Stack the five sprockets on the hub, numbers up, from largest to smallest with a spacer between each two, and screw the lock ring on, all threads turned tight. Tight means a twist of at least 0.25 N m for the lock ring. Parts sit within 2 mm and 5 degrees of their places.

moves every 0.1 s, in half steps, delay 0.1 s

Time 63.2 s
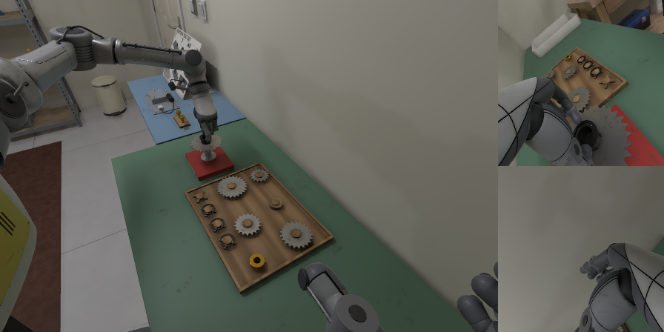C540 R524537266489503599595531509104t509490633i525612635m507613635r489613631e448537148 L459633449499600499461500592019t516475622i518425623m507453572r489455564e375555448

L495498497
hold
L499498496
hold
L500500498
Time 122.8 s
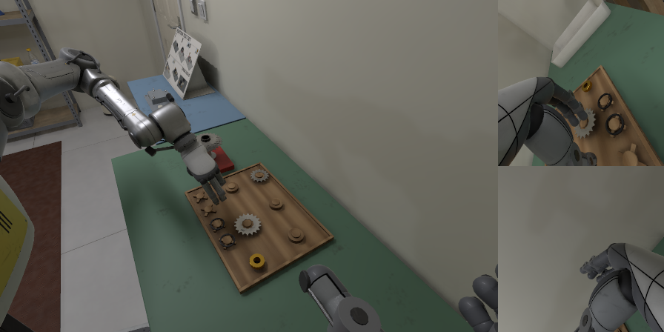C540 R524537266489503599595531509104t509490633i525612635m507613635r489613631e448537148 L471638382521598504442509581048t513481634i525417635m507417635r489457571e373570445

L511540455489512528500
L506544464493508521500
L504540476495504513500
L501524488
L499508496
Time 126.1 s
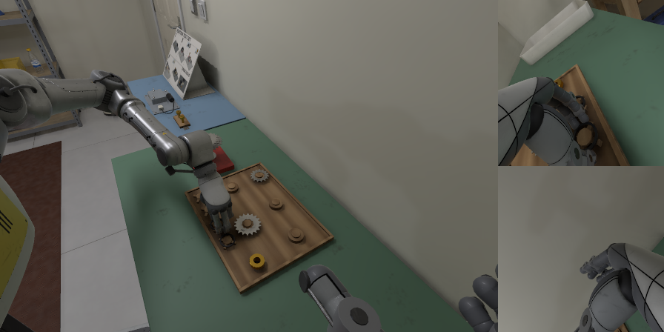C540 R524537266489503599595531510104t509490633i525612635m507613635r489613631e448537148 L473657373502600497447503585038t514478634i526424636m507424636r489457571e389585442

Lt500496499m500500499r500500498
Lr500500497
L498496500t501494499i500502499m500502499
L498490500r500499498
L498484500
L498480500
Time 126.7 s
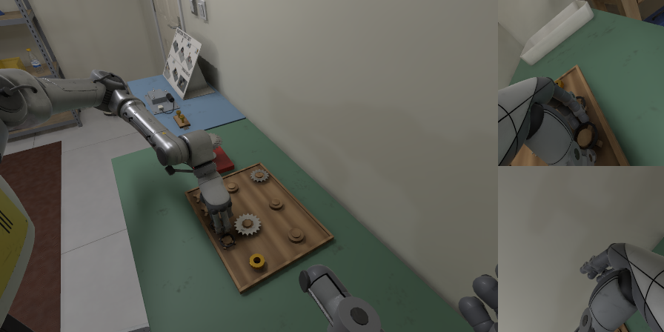C540 R524537266489503599595531510104t509490633i525612635m507613635r489613631e448537148 L473656372502600497447503585037t514477634i526424635m507423635r489456568e389584442

L498476500
L498474500
L498482500
hold
hold
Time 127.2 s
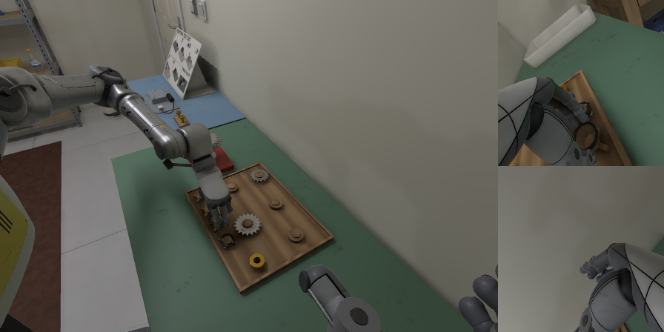C540 R524537266489503599595531510104t509490633i525612635m507613635r489613631e448537148 L473651372502600497447503585037t514477634i526424635m507424635r489456567e389581443

hold
L496478509
L495456519500498500500
L492438535500496500500
L488432551500492500500
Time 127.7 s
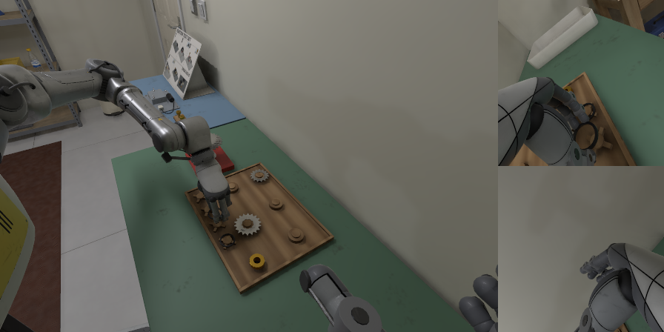C540 R524537266489503599595531510104t509490633i525612635m507613635r489613631e448537148 L472646375502600497446503584037t514477634i526424635m507424635r489456567e388577444

L484432570500488500500
L482438586500484500500
L479446598500482502500
L478456604500480502500
L477466606500480500500
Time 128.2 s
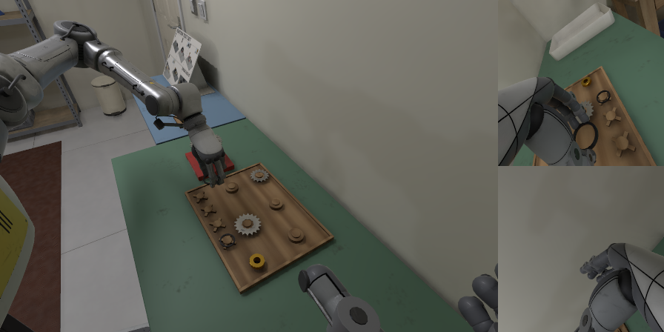C540 R524537266489503599595531510104t509490633i525612635m507613635r489613631e448537148 L468630396502600497436503577037t514477634i526424635m507424635r489456567e378552448

L477472608500478500500
L476480609500478502500
L476484611501478502500
L476492611502478500500
L476498611502476500500
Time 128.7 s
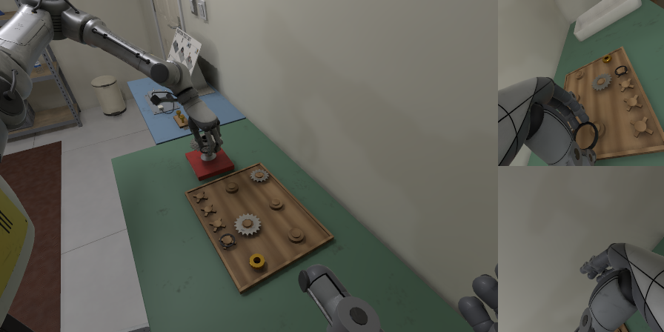C540 R524537266489503599595531510104t509490633i525612635m507613635r489613631e448537148 L463624424503600498422503563037t514477634i526424635m507424635r489456567e369532445

L476504603500478502500
L479510590501480502500
L484520570501486502500
L487526546502490500500
L491518522
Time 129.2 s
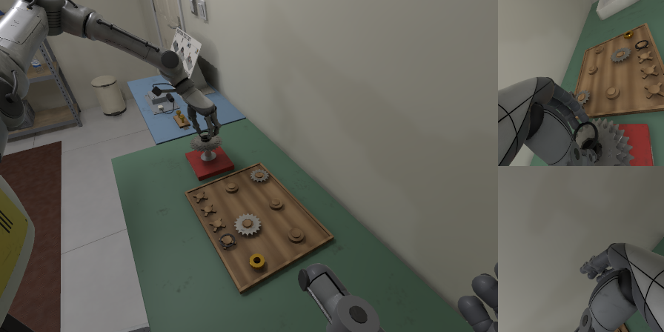C540 R524537266489503599595531509104t509490633i525612635m507613635r489613631e448537148 L459627446502600498413503550037t514477634i526424635m507424635r489456567e367529444

L494506507
hold
hold
hold
hold
L499496498
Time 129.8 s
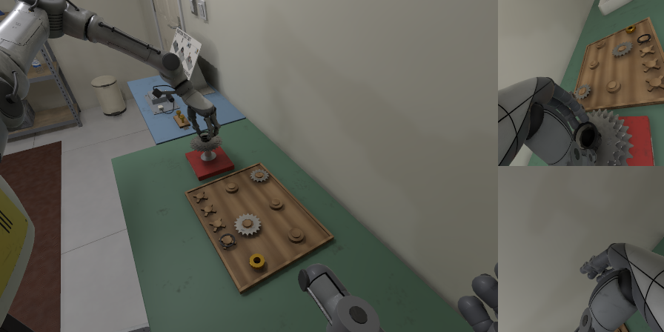C540 R524537266489503599595531509104t509490633i525612635m507613635r489613631e448537148 L458629449502600499412503548037t514477634i526424635m507424635r489456567e367531444

hold
hold
L499498498
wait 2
L499504498
L499508498502498500500
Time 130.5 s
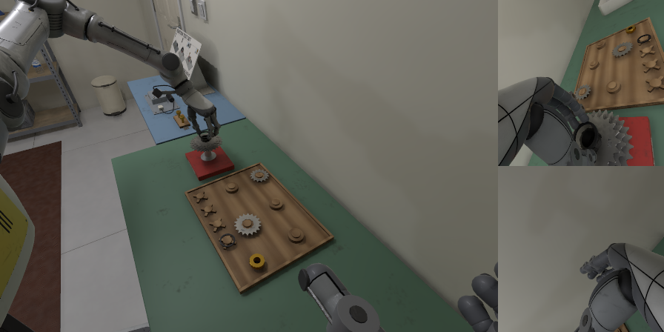C540 R524537266489503599595531509104t509490633i525612635m507613635r489613631e448537148 L458629449502600499412503548037t514477634i526424635m507424635r489456567e367530444

L499510498
L498508500
hold
L499500498
L499500498
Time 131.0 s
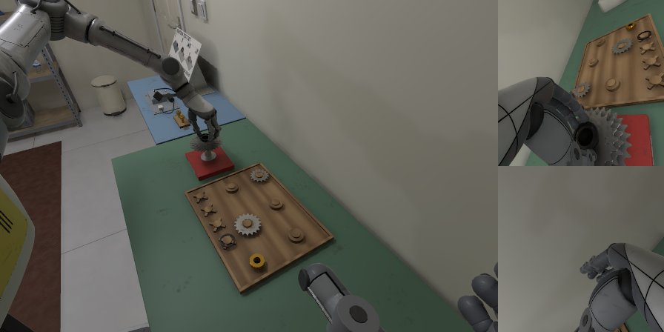C540 R524537266489503599595531509104t509490633i525612635m507613635r489613631e448537148 L458632449502600500412502547037t514477634i526424635m507424635r489456567e367532445

L500500500
L498498501
L496498501
L494498499
L495500495
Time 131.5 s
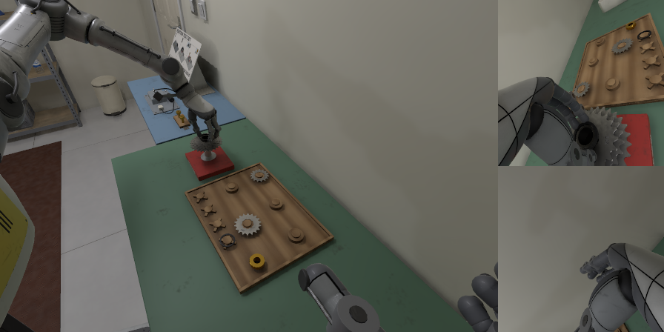C540 R524537266489503599595531509104t509490633i525612635m507613635r489613631e448537148 L458632449502600500412502547037t514477634i526424635m507424635r489456567e367532445

L499500496
hold
L500498498
L500498500
hold
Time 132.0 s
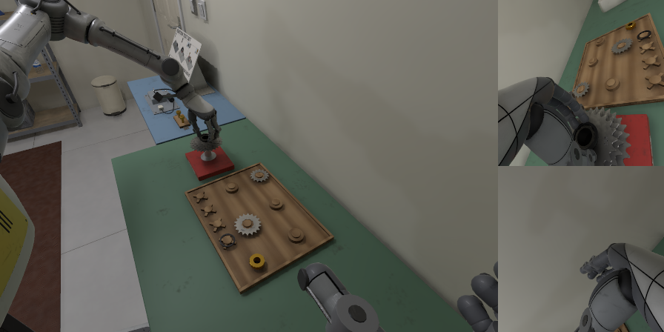C540 R524537266489503599595531509104t509490633i525612635m507613635r489613631e448537148 L458632449502600500412502547037t514477634i526424635m507424635r489456567e367532445

L498498500
hold
hold
Lt501498500i500501500m500501500
Lt500499500i500500501m500501500
Lt500501500i500499500m500499500
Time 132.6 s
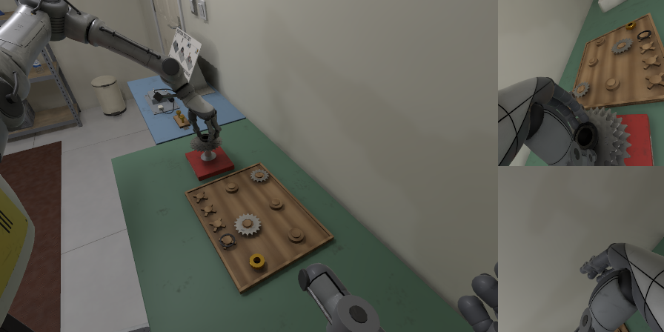C540 R524537266489503599595531509104t509490633i525612635m507613635r489613631e448537148 L458632449502600500412502547037t514477634i526424635m507424635r489456567e367532445

Lt500501500
Lt500501500i500499500m500498500
Lt500501500i500498500
Lt499504500i500496500m500497500
Lm500497500
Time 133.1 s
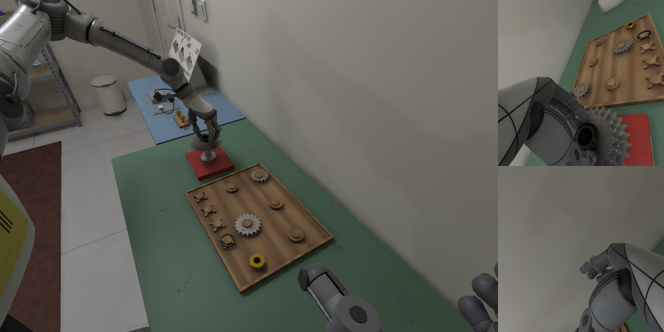C540 R524537266489503599595531509104t509490633i525612635m507613635r489613631e448537148 L458632449502600500412502547041t514479634i526422635m507422635r489456567e367532445

hold
Lt500502500
Lt500501500
Lt500499500
L496488499t500499500
L496474499
L499472498i500499500m500499500r500500501
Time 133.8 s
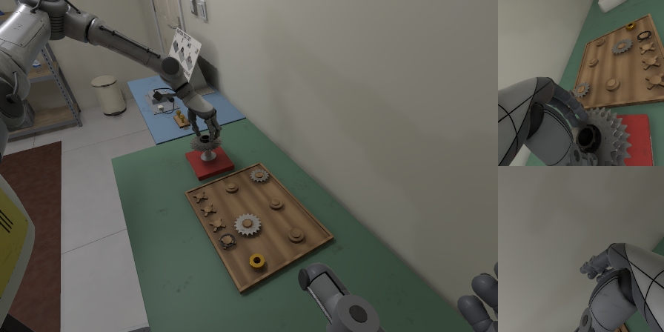C540 R524537266489503599595531509104t509490633i525612635m507613635r489613631e448537148 L458631449502600500412502547047t513482634i526419635m507419635r489456567e367532445

L499484498t500499500r500501503
Lm500499500
hold
L498498500r500500501
Lr500500501
Le496510501
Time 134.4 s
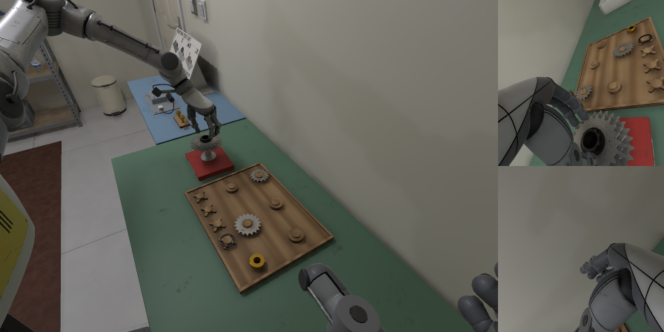C540 R524537266489503599595531509104t509490633i525612635m507613635r489613631e448537148 L458628449502600500412502547047t513481634i526418635m507418635r490457570e367529444

Le491518502
Le487526503
Le485528503
Le483532502
Le479544503
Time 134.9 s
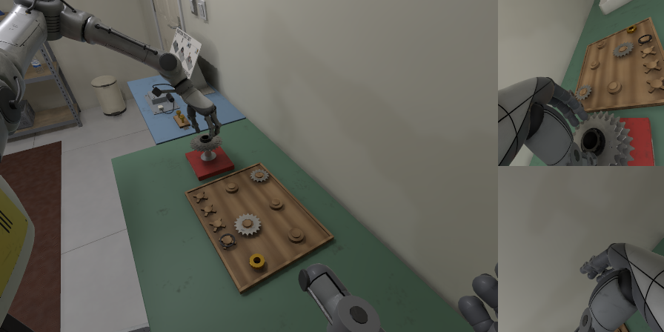C540 R524537266489503599595531510104t509490633i525612635m507613635r489613631e448537148 L458628449502600500412502547047t513481634i526418635m507418635r490457571e365533444

Le475552502
Le471556499
Le472564497
L499498498t500501500i499498500m500499500e476570498
L500496492505500495500t499504500i499495500m500495500e480542497
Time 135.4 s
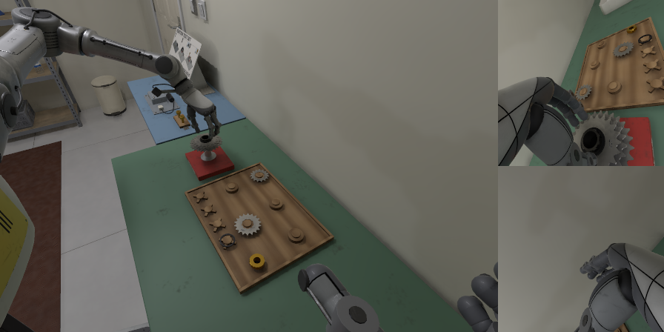C540 R524537266489503599595531510104t509490633i525612635m507613635r489613631e448537148 L458628449502600500412502547047t513481634i526418635m507418635r490457571e358545444

L504492482512500491500t499508500i500492500m500492500e486500497
L507492471520498486500t498510500i500490500m500490500
L511490462523498481500t498511500i500489500m500489500
L513496452524500475500t498510500i500490500m500490500
L515498446525500471500
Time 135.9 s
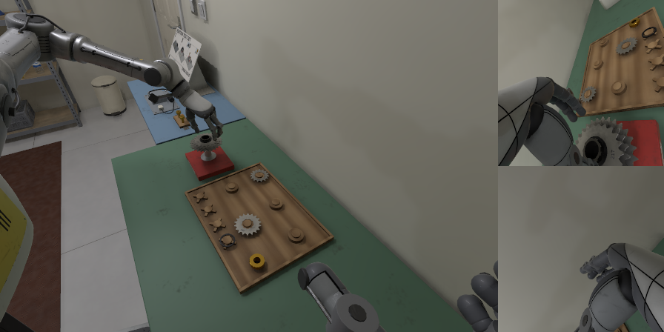C540 R524537266489503599595531510104t509490633i525612635m507613635r489613631e448537148 L460627445511599512412504547069t512491634i525406635m507407635r490457571e353545443

L517500438526500467500
L519502435525498465500
L528504424518498465500
L538506410512500466500
L546508400500500473500
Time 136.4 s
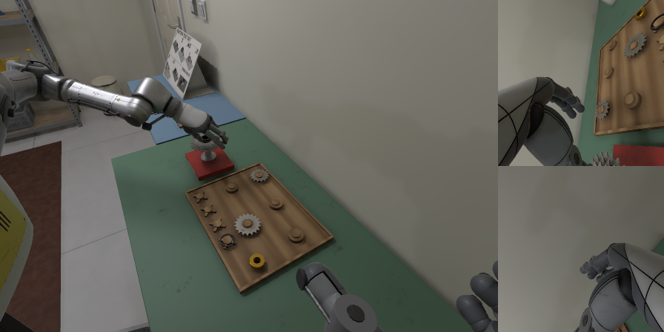C540 R523537266489503599595531510104t509490633i525612635m507613635r489613631e448537148 L466626432534589530414516548082t511498634i526400635m507400635r490457571e341578434

L549510396490500481500
L549512398484502490500e555612451
L547516398482502496500e562598455
L545518404478500505500
L545520412474500516500
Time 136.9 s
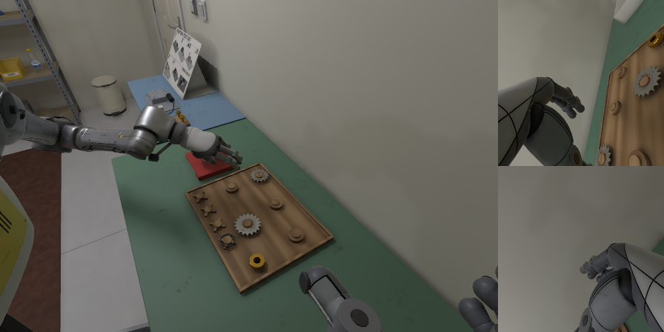C540 R524537266489503599595531509104t509490633i525612635m507613635r489613631e448537148 L480630403548584525418534546082t511498634i526400635m507400635r490457571e351612419

L541522423473500527500
L536522434478500532500
L534522442480500534500
L531526446481498537500
L528534449485498536500
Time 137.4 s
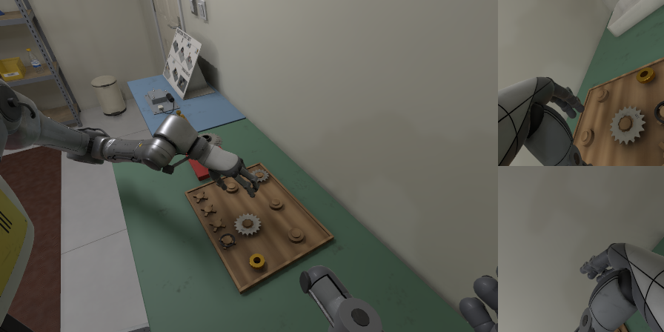C540 R524537266489503599595531509104t509490633i525612635m507613635r489613631e448537148 L489636383528596508411523539082t511498634i526400635m507400635r490457571e375619419

L527540453488500532500
L521542462493500523500
L515542471494500515500
L506528483
L501510494
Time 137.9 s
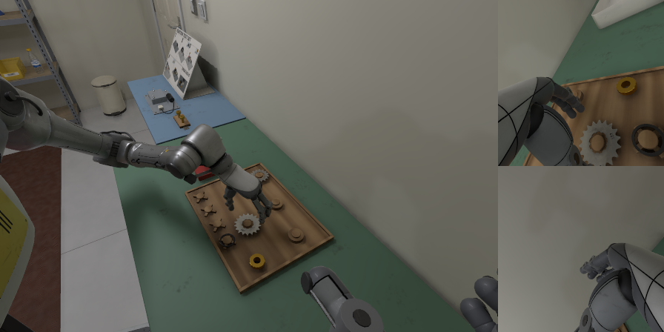C540 R524537266489503599595531509104t509490633i525612635m507613635r489613631e448537148 L495647372503600499407503537082t511498634i526400635m507400635r490457571e393622416

hold
hold
hold
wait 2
L497498503
hold
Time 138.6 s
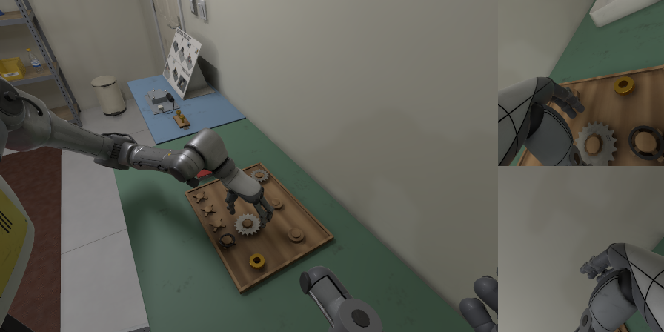C540 R524537266489503599595531510104t509490633i525612635m507613635r489613631e448537148 L495649371502600499407502537082t511498634i526400635m507400635r490457571e394622415

hold
hold
L500512500502498500500
L500526500
L498530500
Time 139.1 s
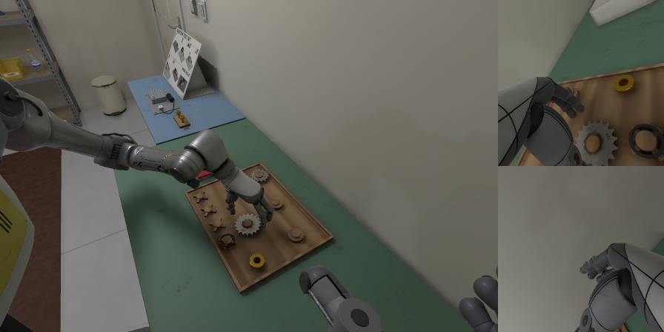C540 R524537266489503599595531510104t509490633i525612635m507613635r489613631e448537148 L496650371502600499407502536082t511498634i526400635m507400635r490457571e394622415

L496526501
L496520501
L498516501
L498510500
L498504500
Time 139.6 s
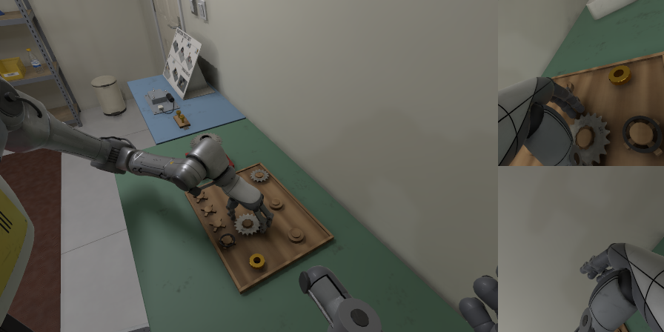C540 R524537266489503599595531510104t509490633i525612635m507613635r489613631e448537148 L495656371502600500407502536082t511498634i526400635m507400635r490457571e392624413

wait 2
Lt500498500i500504500m500503500
Lt501497500i500505500m500505500
Li500505500m500505500
Lt501497500i500505500m500505500
Lt501497500i500505500m500505500
Lt501497500i500505500m500505500
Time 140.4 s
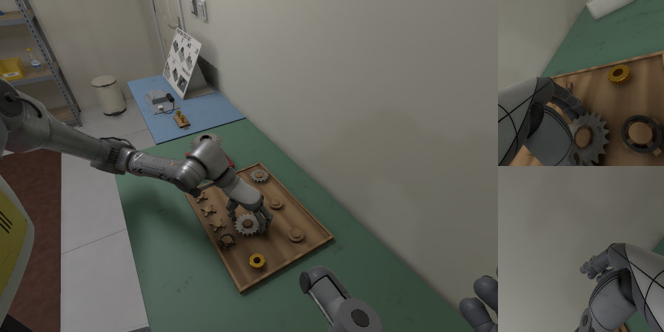C540 R524537266489503599595531510104t509490633i525612635m507613635r489613631e448537148 L495657371502600500407502536071t511495634i526407635m507407635r490457571e391624413

Lt500501500i500501500m500501500
Lt500497500i500501500r500500499
Lt500496500r500500497
L498494501t500495500m500501500
L500488502t500496500i500502500m500502500r500500497
L500482502r500499498
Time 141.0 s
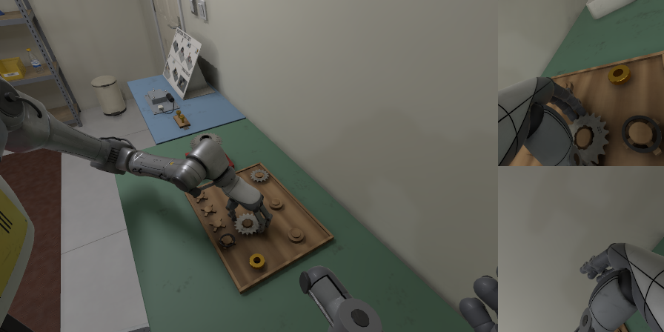C540 R524537266489503599595531510104t509490633i525612635m507613635r489613631e448537148 L495656371502600500407502536071t511494634i526408635m507407636r490457568e392624413

L498478500
L496474499
L498476500
hold
hold
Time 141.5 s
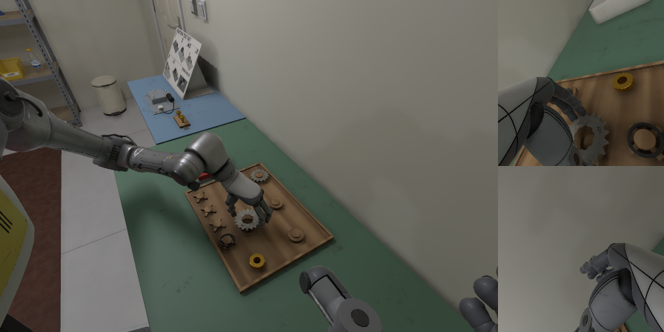C540 R524537266489503599595531510104t509490633i525612635m507613635r489613631e448537148 L496651371502600499407502536070t511495634i526408635m507407636r490456567e393623414

L498498501
hold
L495488505
L491470512
L486452525500504500500
L481440539500506500500
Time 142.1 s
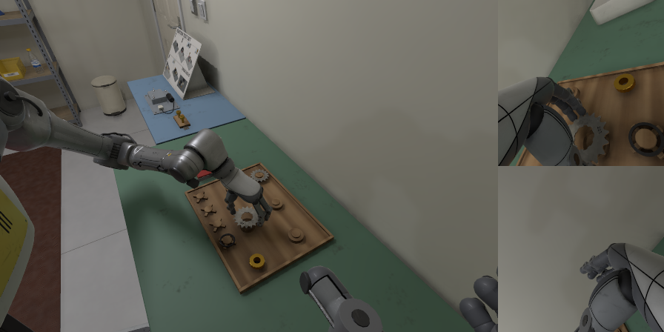C540 R524537266489503599595531510104t509490633i525612635m507613635r489613631e448537148 L495648372502600500407502536070t511495634i526408635m507407636r490456567e393622416

L473438555500510500500e480452551
L463438571500512500500
L456446584498516501500
L454452592498518501500
L453462594500518502500
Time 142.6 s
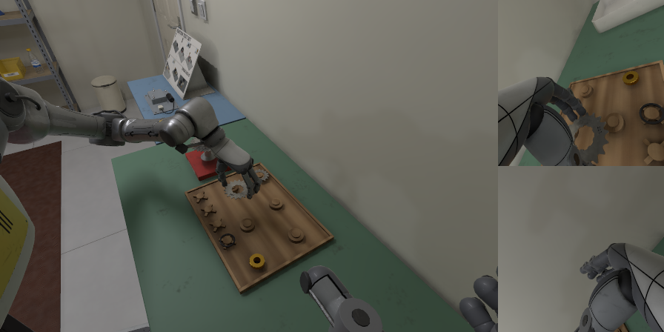C540 R524537266489503599595531510104t509490633i525612635m507613635r489613631e448537148 L489635385502600500410502543070t511494634i526408635m507407636r490456567e386608429

L453468594500518500500e442428538
L453474596500520500500e444436528
L450480597500520502500e452442522
L450486599500520502500
L450490599500520502500
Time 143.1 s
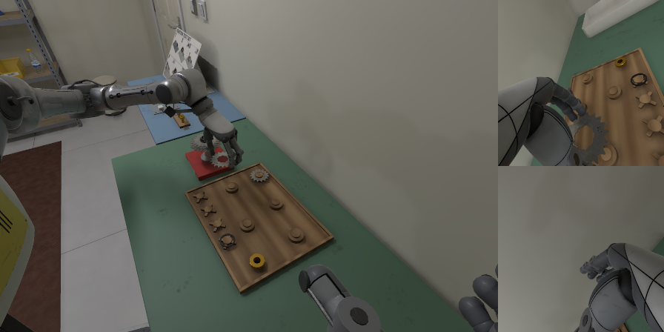C540 R524537266489503599595531510104t509490633i525612635m507613635r489613631e448537148 L476626412502600499420502560070t511494634i526408635m507407636r490456567e370589439

L450494599500522502500
L450498599501522502500
L453504594502520500500
L455510586501518502500
L463518569500516502500
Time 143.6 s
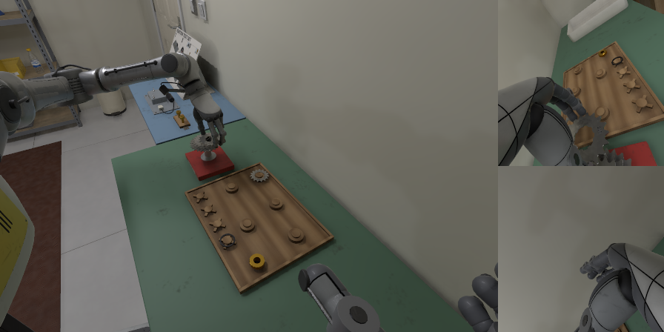C540 R524537266489503599595531509104t509490633i525612635m507613635r489613631e448537148 L465624435502600499431502573070t511495634i526408635m507407636r490456567e363580441

L472524551501512502500
L482522531501506502500
L491512514
hold
hold
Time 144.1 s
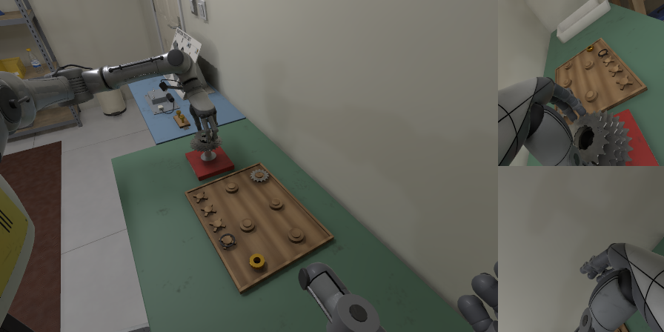C540 R524537266489503599595531509104t509490633i525612635m507613635r489613631e448537148 L458629449501600498439502579070t511495634i526408635m507407636r490456567e364581441

hold
hold
L499498498
hold
L499498496
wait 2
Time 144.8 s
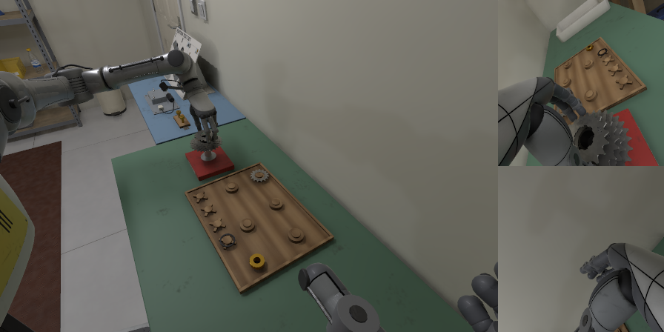C540 R524537266489503599595531509104t509490633i525612635m507613635r489613631e448537148 L458630449501600499439502579070t511495634i526408635m507407636r490456567e364580441

hold
L498502500
L498508500500502498500
L499508498
L499506498
hold
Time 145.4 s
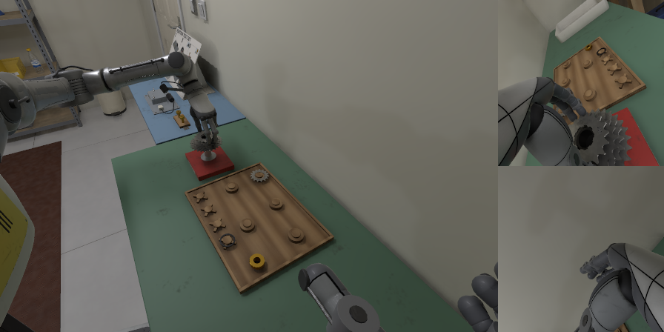C540 R524537266489503599595531509104t509490633i525612635m507613635r489613631e448537148 L458631448502600499440502580070t511495634i526408635m507407636r490456567e364581441

L498500500
L498500501
L496500501
L496498499
L497498497
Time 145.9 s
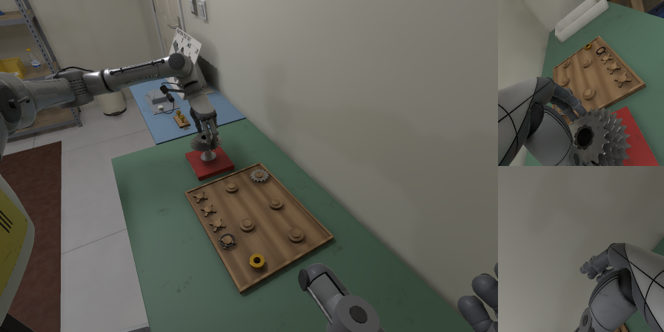C540 R524537266489503599595531509104t509490633i525612635m507613635r489613631e448537148 L458632449502600499440502580070t511494634i526408635m507407636r490456567e364582441

L499498496
hold
L500498498
L500500500
hold
